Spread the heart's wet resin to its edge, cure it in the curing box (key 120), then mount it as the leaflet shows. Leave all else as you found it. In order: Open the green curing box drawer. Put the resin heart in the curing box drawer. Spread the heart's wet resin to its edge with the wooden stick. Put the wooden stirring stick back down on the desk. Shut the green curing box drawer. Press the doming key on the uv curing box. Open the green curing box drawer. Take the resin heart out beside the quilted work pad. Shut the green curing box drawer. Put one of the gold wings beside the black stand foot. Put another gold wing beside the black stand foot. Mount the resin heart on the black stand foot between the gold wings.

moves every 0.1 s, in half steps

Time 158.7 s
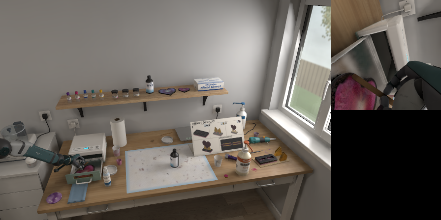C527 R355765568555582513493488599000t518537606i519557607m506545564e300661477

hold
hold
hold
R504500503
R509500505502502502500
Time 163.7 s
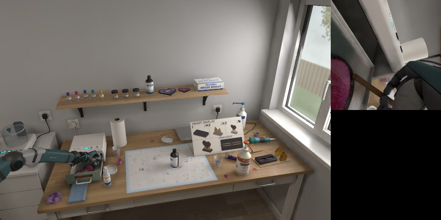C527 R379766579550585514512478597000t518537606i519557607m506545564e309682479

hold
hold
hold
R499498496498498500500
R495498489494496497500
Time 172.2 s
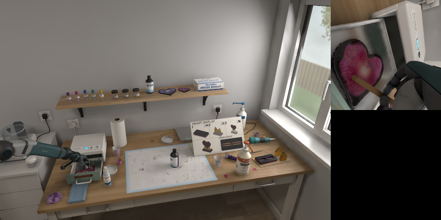C527 R368763560557582495485517597000t518537606i519557607m506545564e305663475

R502516498490496501500
R500510500490494501500
R498508498490494501500
R498506498490494503500
hold
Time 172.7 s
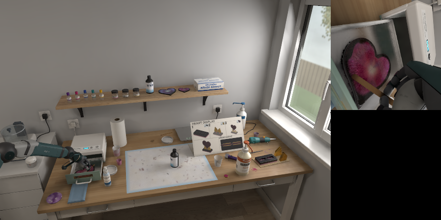C527 R368766559556582490480525595000t518537606i519557607m506545564e306666476

hold
hold
R500500498498498500500
R502502498494496501500
R506502499
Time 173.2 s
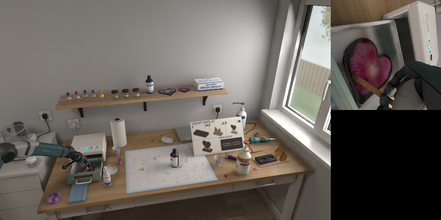C527 R368766559556582489478528594000t518537606i519557607m506545564e306667476

R510502499496498501500
R512502500496500501500
R514500500
R514500500
R512500502
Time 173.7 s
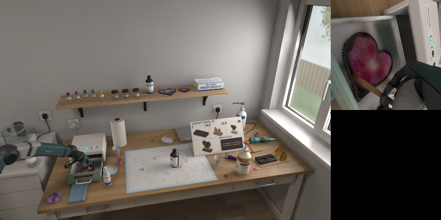C527 R371766559556582487478530593000t518537606i519557607m506545564e307670477

R510500501
R508500501500500500500
hold
hold
hold
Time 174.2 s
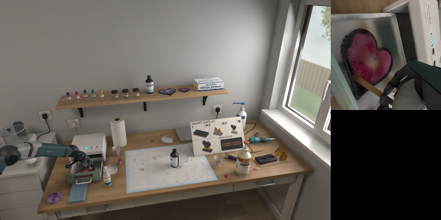C527 R372767559556582487478530593000t518537606i519557607m506545564e308671477

R504500501498500500500
R508500501
R512500502
R512500500498500500500
R514500500
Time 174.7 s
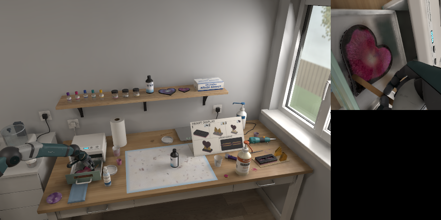C527 R374766560556582486478531592000t518537606i519557607m506545564e309674477

R514500500
R514500500498502502500
R516502500
R516502500
R516500500
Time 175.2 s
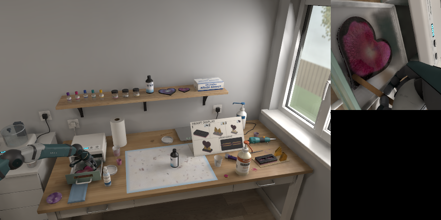C527 R378767560555582484479532592000t518537606i519557607m506545564e311678477

R514500500498500500500
R514500502
R512500502
R510500501498500500500
R508498501
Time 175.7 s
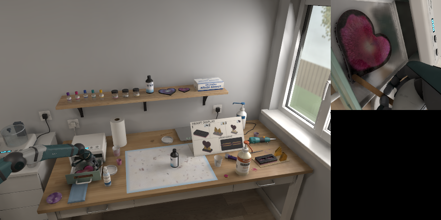C527 R381767560555582483479534592000t518537606i519557607m506545564e312682477

R506500501500502500500
hold
hold
hold
R498498500504502499500
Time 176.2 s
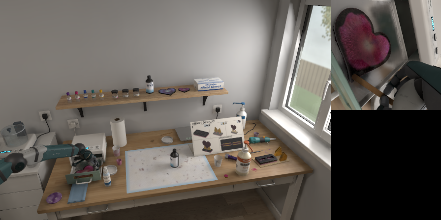C527 R382767560555582483479533592000t518537606i519557607m506545564e312683477

R492496501510504497500
R486490502517508496500
R479484503523510495500
R471478502527512496500
R465472503527510496500
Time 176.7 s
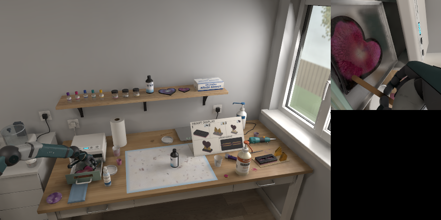C527 R377763561557582493488517598000t518537606i519557607m506545564e309671476

R459468506525508495500
R454468508525506497500
R450470509522504499500
R450472511520502501500
R456476510516502500500
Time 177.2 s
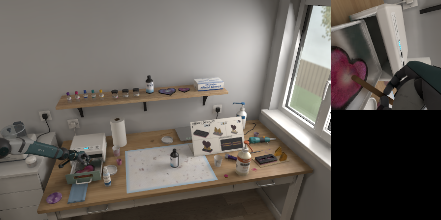C527 R365756564558581507493497600000t518537606i519557607m506545564e303658473

R466482509514502502500
R481490503
R494496501502500500500
hold
hold
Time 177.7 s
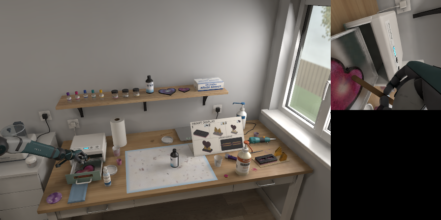C527 R362754565558581510493492599000t518537606i519557607m506545564e301655473

R505508497494498499500
R509514491488496500500
R518524484480494499500
R523530481476492501500
R521534481474492500500
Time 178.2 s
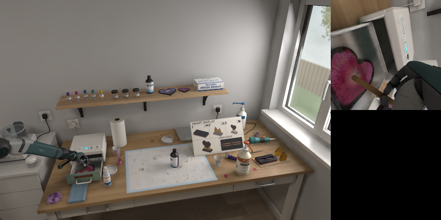C527 R365759562558582501489507599000t518537606i519557607m506545564e303658473

R516532486478492501500
R511526491484494502500
R507520495490496503500
R503516496490496501500
R500510498490494501500
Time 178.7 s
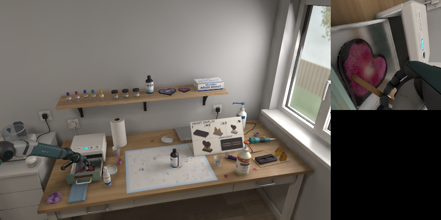C527 R367765560557582493483520597000t518537606i519557607m506545564e305664475

R500506500488492502500
R498506500488494502500
hold
hold
R500498498
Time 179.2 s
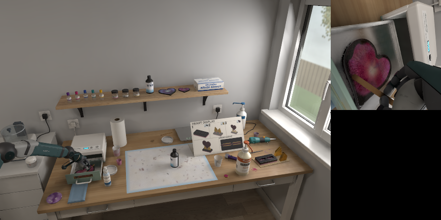C527 R367766559556582490479525594000t518537606i519557607m506545564e305666476

hold
hold
R500502498496498499500
R500502498494496501500
R504502499494496501500
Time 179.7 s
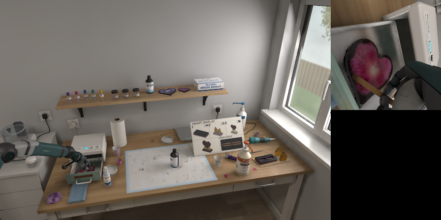C527 R367766559556582489478528593000t518537606i519557607m506545564e306667476

R508502499494498501500
R510502499
R512500500
R514500500498500500500
R514500500
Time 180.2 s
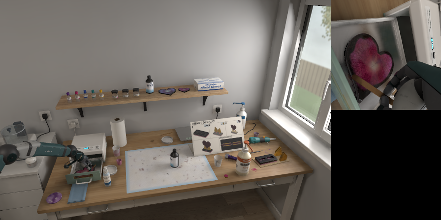C527 R370766559556582487477531592000t518537606i519557607m506545564e307670477

R512500502
R512500502
R512500502500502500500
R512500502
R512500502
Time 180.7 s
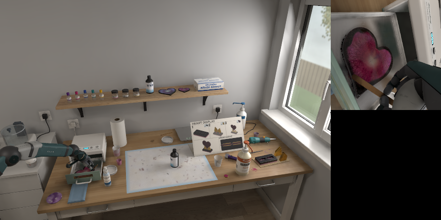C527 R373766559555582486478531592000t518537606i519557607m506545564e308672477

R512500500
R514500500
R514500502498502500500
R512500502
R510500501500502500500
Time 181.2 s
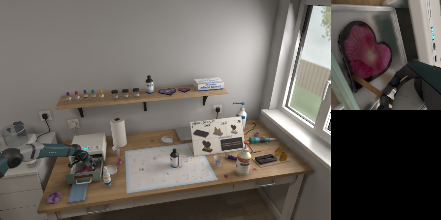C527 R376767560555582485478532592000t518537606i519557607m506545564e310676477

R510498501502502500500
R508498501504502499500
hold
hold
R502500500500500500500
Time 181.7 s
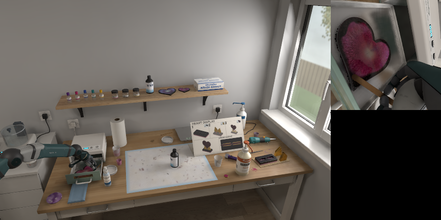C527 R377766560556582486480530593000t518537606i519557607m506545564e310676477

hold
hold
R496496499506504499500
R492494501512506498500
R484488500521510497500
